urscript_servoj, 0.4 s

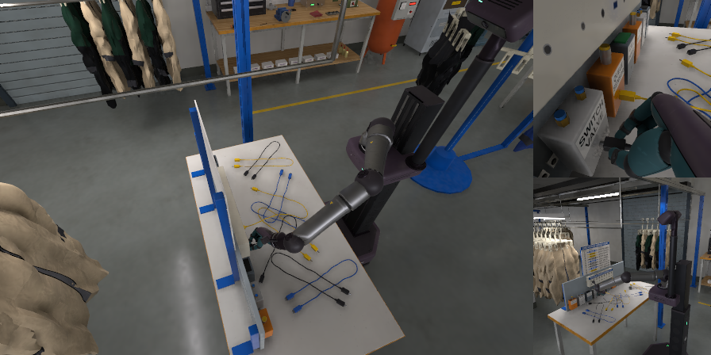R joints -46 87 -47 45 -4 53 148, 746 197 57, 60 -1 -80, -2 -100 0, 4, tips 15 33 125, 16 58 125, 7 45 63, -10 42 56, -22 42 51. Torso joints 762. Base. Camera 863 679 1087, -23 -61 -76, -94 34 1
servoj([-0.8045, 1.5271, -0.8194, 0.7820, -0.0717, 0.9327, 2.5885])
rq_move(245)
set_thumb([0.015, 0.033, 0.125])
set_index([0.016, 0.058, 0.125])
set_middle([0.007, 0.045, 0.063])
set_ring([-0.010, 0.042, 0.056])
set_little([-0.022, 0.042, 0.051])
set_torso([0.762])
set_base([0.000, 0.000, 0.0000])

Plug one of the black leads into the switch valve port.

servoj([-0.8590, 1.4975, -0.8223, 0.8909, -0.0714, 0.8869, 2.6067])
rq_move(255)
set_thumb([0.019, 0.056, 0.116])
set_index([0.020, 0.036, 0.116])
set_ring([-0.011, 0.043, 0.056])
